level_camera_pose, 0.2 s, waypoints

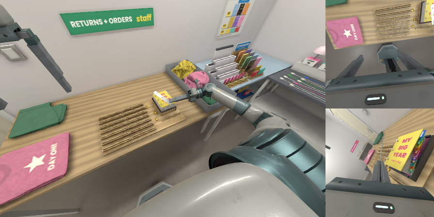R 55 512 520, -96 25 -13, 16 87 47, 2. L -326 184 210, 0 100 0, 89 0 46, 128. Base. Camera 1463, 0 75 66, 100 0 0
R514628380404525487516587547002 L419546303500600500589500546128 B500500500

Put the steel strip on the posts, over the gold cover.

R510628381402519498518594530000
